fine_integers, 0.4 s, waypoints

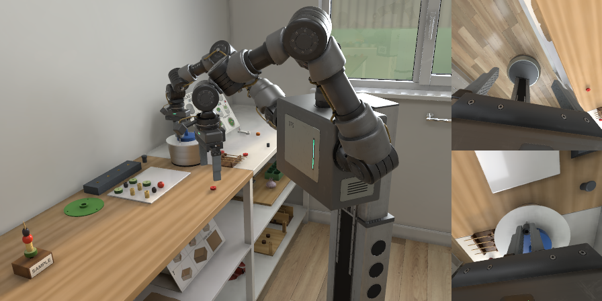R 359 -737 155, 0 0 -100, 70 -72 0, 14. L 454 56 300, 0 0 -100, 0 -100 0, 110. Base. Camera 756 1080 743, -30 -89 -34, -94 34 -4
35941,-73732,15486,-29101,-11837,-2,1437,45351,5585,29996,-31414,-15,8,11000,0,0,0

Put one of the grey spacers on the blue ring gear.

35966,-73801,14371,-29104,-11848,-5,30,45327,5597,30018,-31416,-14,7,11000,-1,0,-5
